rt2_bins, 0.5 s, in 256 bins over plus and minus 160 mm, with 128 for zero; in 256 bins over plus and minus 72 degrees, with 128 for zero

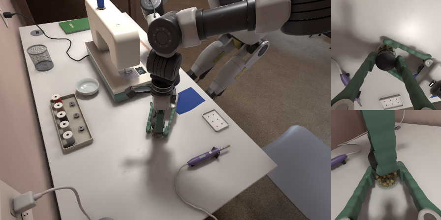R 613 328 25, 63 69 -34, 74 -67 0, 51. L 611 325 79, 0 -1 -100, -47 -88 1, 46. Camera 845 675 619, -39 -53 -75, -86 51 9

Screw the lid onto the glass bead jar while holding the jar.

0 128 128 128 128 128 128 178 128 128 128 128 128 33 186
